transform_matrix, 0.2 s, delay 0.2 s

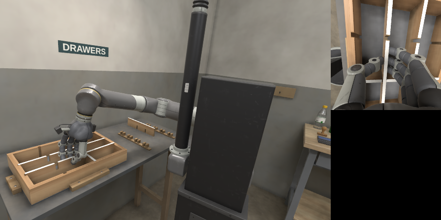R -236 568 67, -20 17 -97, 17 98 13, 3, tips 0 -15 175, 30 13 177, 0 11 177, -30 10 178. Base. Camera -656 -46 499, 87 42 -27, 46 -88 10
matrix: -0.965 0.172 -0.197 -0.236 0.140 0.976 0.167 0.568 0.221 0.133 -0.966 0.067; gripper: 0.003; thumb: 0.000 -0.015 0.175; index: 0.030 0.013 0.177; middle: 0.000 0.011 0.177; ring: -0.030 0.010 0.178
base: 0.000 0.000 0.000

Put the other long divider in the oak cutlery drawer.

matrix: -0.965 0.173 -0.196 -0.236 0.140 0.976 0.168 0.569 0.220 0.134 -0.966 0.060; gripper: 0.002; thumb: 0.000 -0.016 0.175; index: 0.030 0.014 0.177; middle: 0.000 0.012 0.177; ring: -0.030 0.011 0.178
